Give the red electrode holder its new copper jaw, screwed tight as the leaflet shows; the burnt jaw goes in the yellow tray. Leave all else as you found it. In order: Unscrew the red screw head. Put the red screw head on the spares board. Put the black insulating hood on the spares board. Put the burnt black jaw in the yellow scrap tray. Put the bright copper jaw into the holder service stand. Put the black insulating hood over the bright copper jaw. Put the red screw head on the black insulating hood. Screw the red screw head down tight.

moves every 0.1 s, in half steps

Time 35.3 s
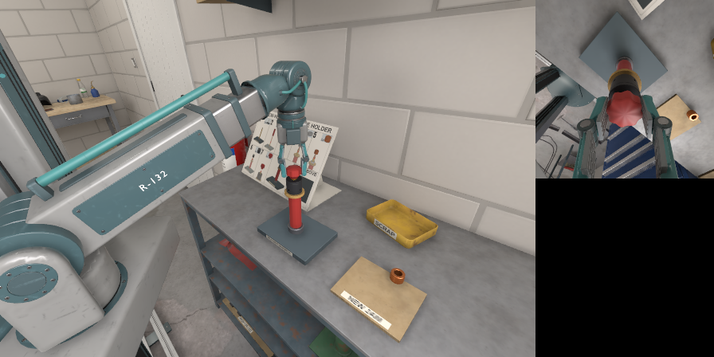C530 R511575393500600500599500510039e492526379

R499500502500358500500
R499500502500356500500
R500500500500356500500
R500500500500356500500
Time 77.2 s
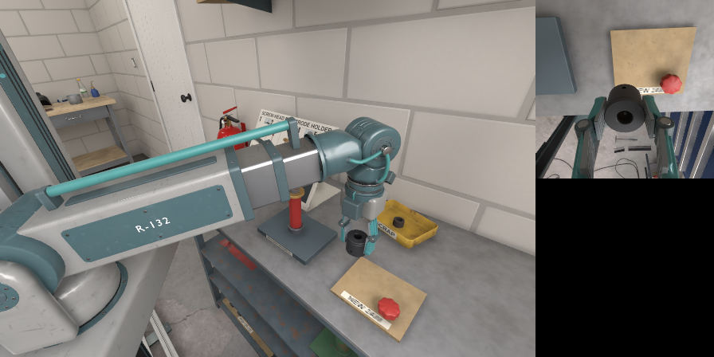C530 R540594348500600500567500426043e516543342

R478370535
R469376547
R460386560
R451400576
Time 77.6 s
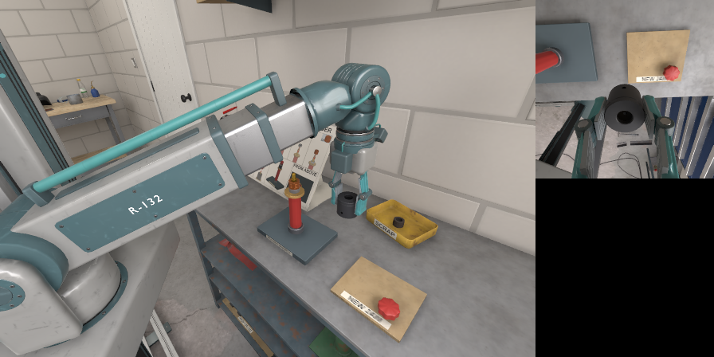C530 R535574356501600500567499426043e512526348

R442418590
R434436600
R429456609
R426476612
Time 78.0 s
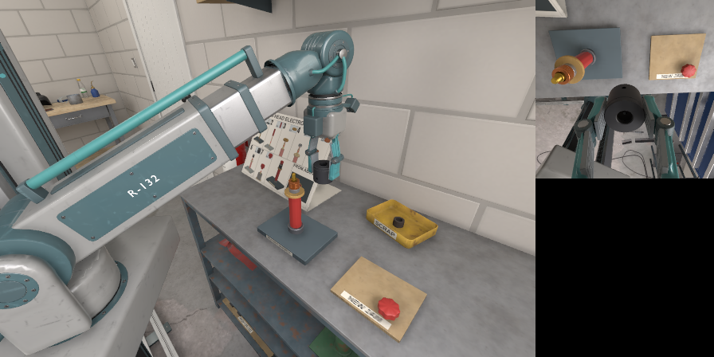C530 R524563373501600500567499426043e504516361

R426492612
R427508608
R439522591
R456532565
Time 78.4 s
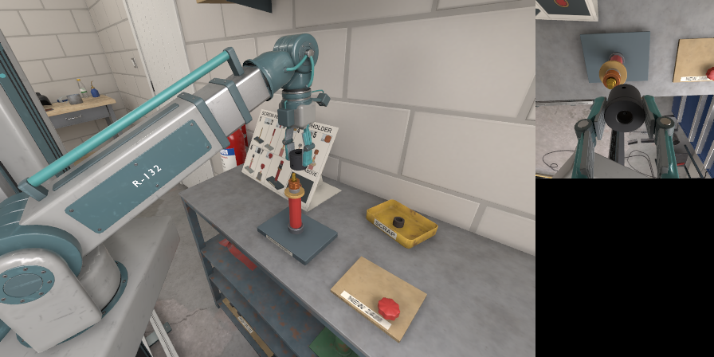C530 R513564390500600499567499426043e494516375

R477530536
R490520516
hold
R499502502
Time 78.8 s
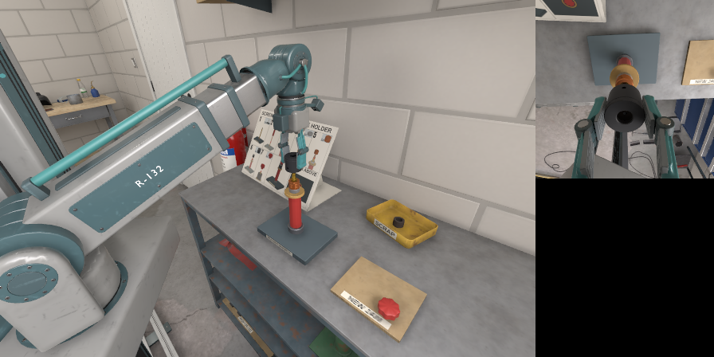C530 R511568393500600500567500426043e492519379

hold
hold
R500514500
R500528500
R500540500
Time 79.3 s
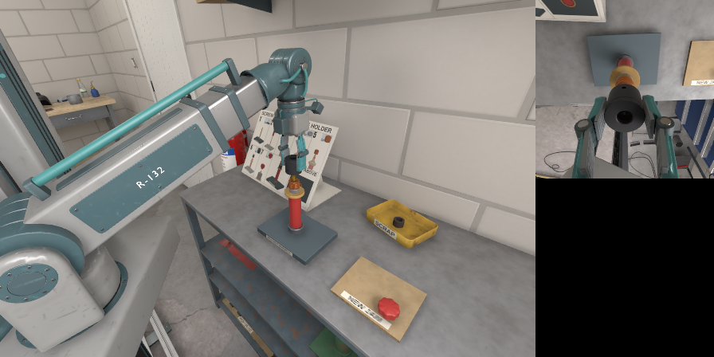C530 R511570393500600500567500426043e492521379

R500544500
R500544500
R500544500
R500544500
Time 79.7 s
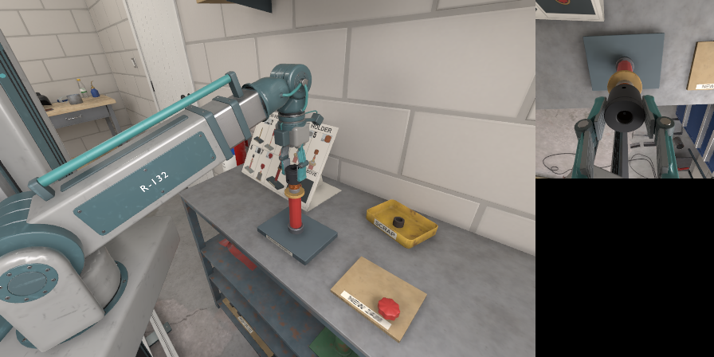C530 R511578393500600500567500426043e492527379

R500544500
R500538500
R500532500
R500520500
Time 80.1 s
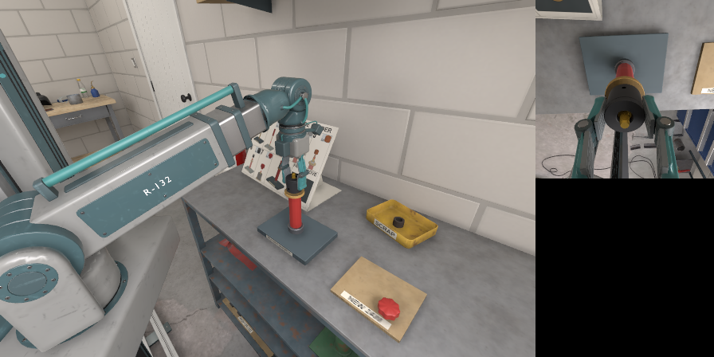C530 R511584393500600500567500426043e491532379

hold
hold
hold
R500500500500500500515
hold
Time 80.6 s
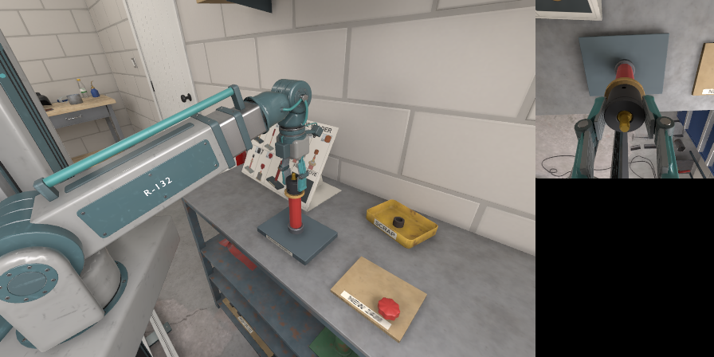C530 R511585393500600500567500426043e491533379

hold
hold
hold
hold
R500492500
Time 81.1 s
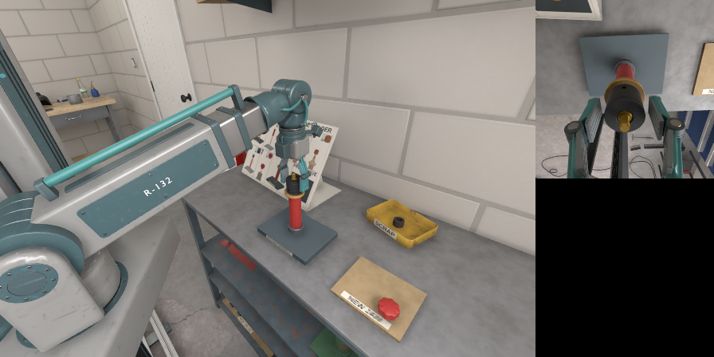C530 R511585393500600500567500426058e491533378

R500476500
R500454500
R500432500
R510424482
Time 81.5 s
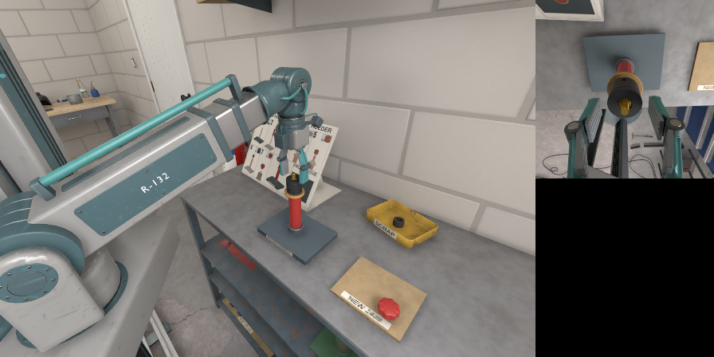C530 R511577393500600500567500426058e492528379

R531432452
R551450418
R565470397
R570486389
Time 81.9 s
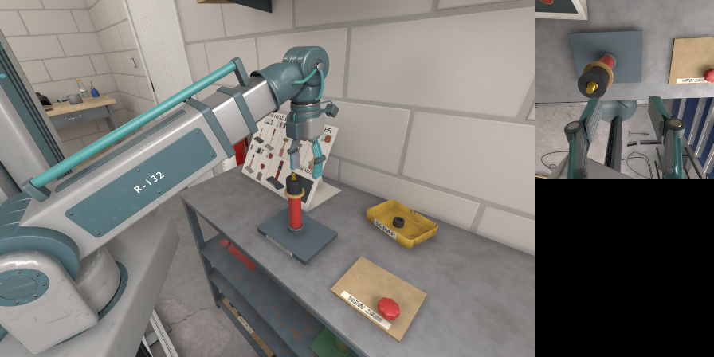C530 R519569380500600501567500426058e497520370

R573498385
R574506384
R574512384
R573520385
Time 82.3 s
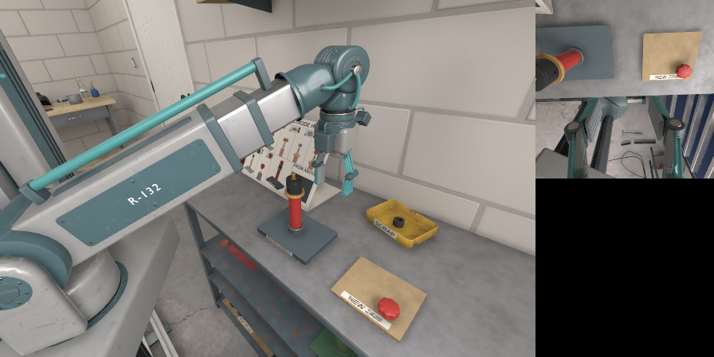C530 R531570361500600501567501426058e508520354

R572530389
R569544392
R565558396
R561572402
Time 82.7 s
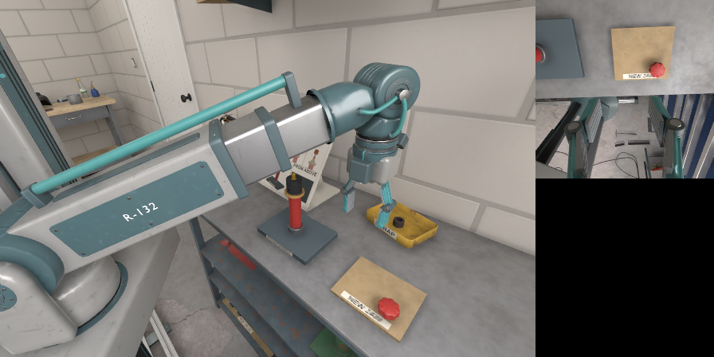C530 R542577343500600501567501426058e518525340

R555586413
R549600426
R540612440
R531620453
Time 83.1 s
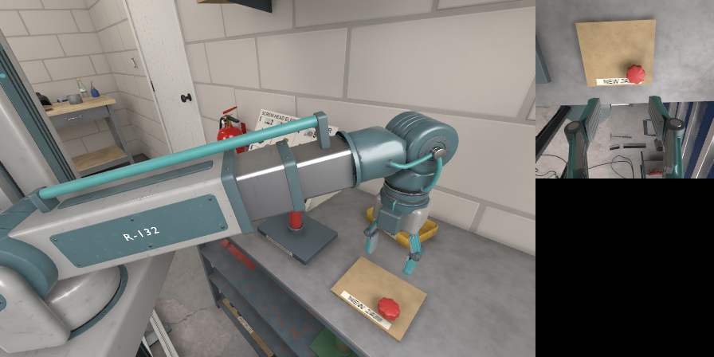C530 R550594331500600501567501426058e525538329

R522626465
R513618479
R506600487
R502568494
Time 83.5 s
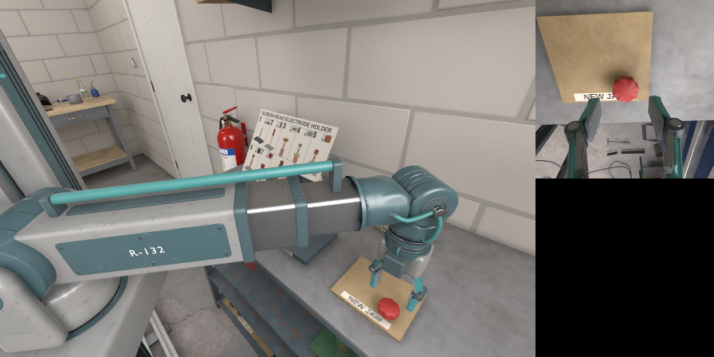C530 R552613327500600500567500426058e528555325

R501536498
R500514500
hold
hold
R500522500
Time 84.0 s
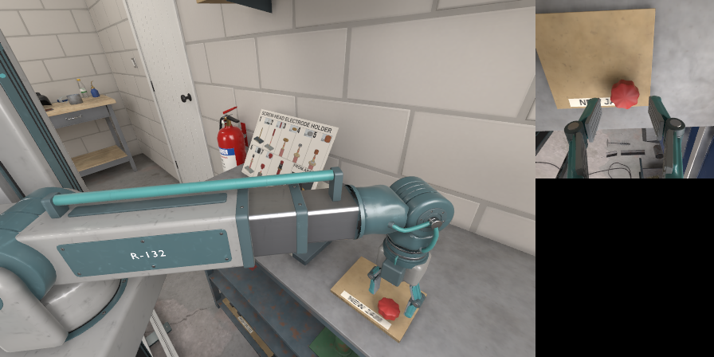C530 R553616327500600500567500426058e528558325

R500542500
R500554500
R500548500
R500530500
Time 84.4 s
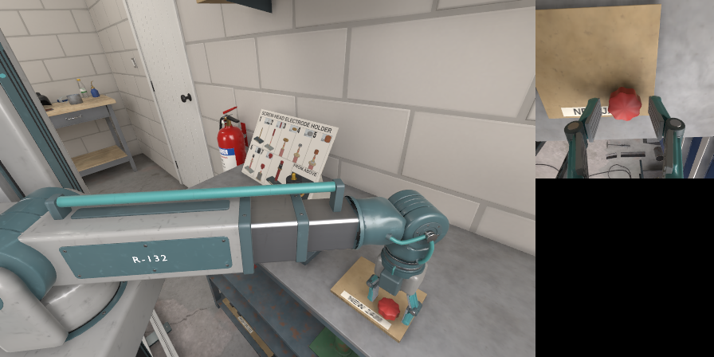C530 R553622327500600500567500426058e528564325

hold
hold
hold
R500500500500500500460
R500500500500500500460
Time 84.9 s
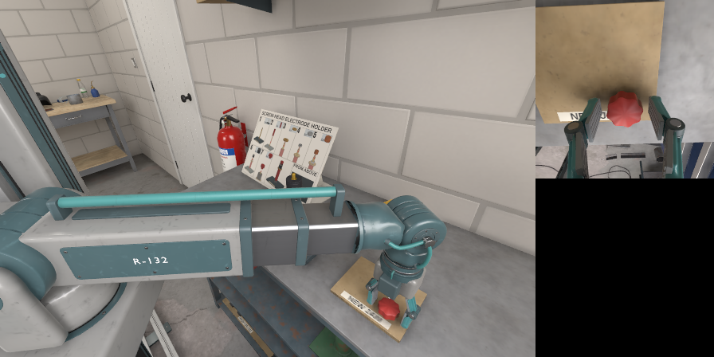C530 R553625327500600500567500426058e528566325

R500500500500500500460
R500500500500500500460
R500500500500500500460
hold
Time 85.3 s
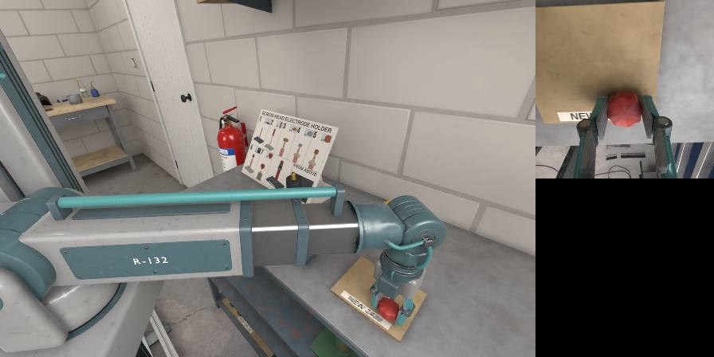C530 R553625327500600500567500426039e528566325

R500496500
R500476500
R499450502500496500500
R497414501500480500500
